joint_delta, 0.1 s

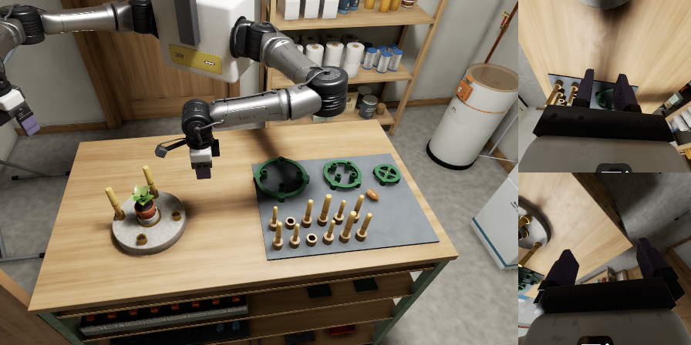R joints 100 36 -90 77 97 -97 42, 619 -234 281, 0 0 -100, 0 -100 0, 94. L joints 102 52 -104 112 95 -83 0, 484 252 190, 1 0 -100, -86 -52 -1, 34. Torso joints 356. Base. Camera 1030 642 882, -63 -26 -73, -40 92 2

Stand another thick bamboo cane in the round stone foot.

L504586493521491490437500 B500500500
